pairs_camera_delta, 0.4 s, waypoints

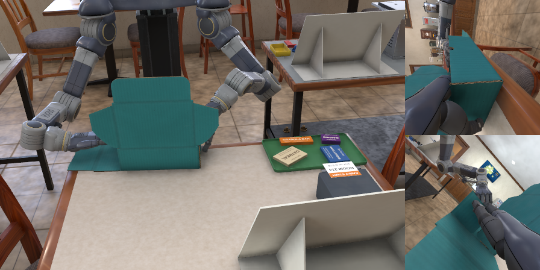R -271 71 1253, 60 70 39, 79 -60 -14, 30, tips 55 104 74, 27 144 96, 4 153 102, -18 145 97, -40 123 85. L -15 37 1225, -6 97 -25, 100 5 -3, 30, tips 15 -24 124, 21 -70 126, 4 -70 125, -13 -70 122, -27 -69 110. Base. Camera 1428, -4 -87 -50

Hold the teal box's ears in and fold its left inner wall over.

R: position x=+1 y=+8 z=+5 rotation rx=+0.5 ry=-0.9 rz=+1.4 grip=-3 index index_x=+4 index_y=-5 index_z=+6 middle middle_x=+0 middle_y=+0 middle_z=+0 ring ring_x=+0 ring_y=+0 ring_z=+0 little little_x=-1 little_y=-5 little_z=+5 | L: position x=+1 y=+2 z=-3 rotation rx=-1.5 ry=+0.8 rz=+0.8 grip=+2 thumb thumb_x=+0 thumb_y=+1 thumb_z=+0 index index_x=+0 index_y=-1 index_z=+0 middle middle_x=+0 middle_y=+0 middle_z=+0 ring ring_x=+0 ring_y=+0 ring_z=+0 little little_x=-1 little_y=-4 little_z=+0 | base forward=+0 left=+0 turn_left=+0.0
